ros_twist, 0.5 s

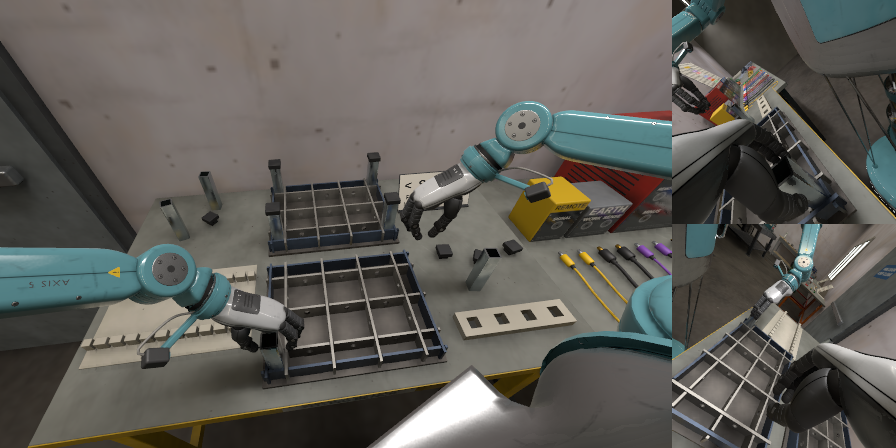R 345 -378 226, 0 0 -100, 49 87 0, 11, tips 16 34 124, 21 60 125, 4 60 125. L 344 -51 121, -5 -2 -100, 39 92 -4, 46, tips 15 -16 124, 21 -77 125, 5 -78 126. Base. Head -31 44. Camera 111 -42 607, 62 -37 -70, -51 -86 0

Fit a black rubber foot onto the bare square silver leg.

right_twist: {linear: {x: 0.000, y: 0.000, z: 0.000}, angular: {x: 0.00, y: 0.00, z: 0.00}}
right_gripper: {position: 0.012}
right_thumb: {thumb_x: 0.000, thumb_y: 0.000, thumb_z: 0.000}
right_index: {index_x: 0.000, index_y: 0.000, index_z: 0.000}
right_middle: {middle_x: 0.000, middle_y: 0.000, middle_z: 0.000}
left_twist: {linear: {x: 0.006, y: 0.021, z: 0.076}, angular: {x: 0.00, y: 0.00, z: 0.01}}
left_gripper: {position: 0.046}
left_thumb: {thumb_x: 0.000, thumb_y: 0.000, thumb_z: 0.000}
left_index: {index_x: 0.000, index_y: 0.000, index_z: 0.000}
left_middle: {middle_x: -0.002, middle_y: 0.001, middle_z: 0.000}
cmd_vel: {linear: {x: 0.000, y: 0.000}, angular: {z: 0.000}}
head: {pan: 0.00, tilt: 0.00}
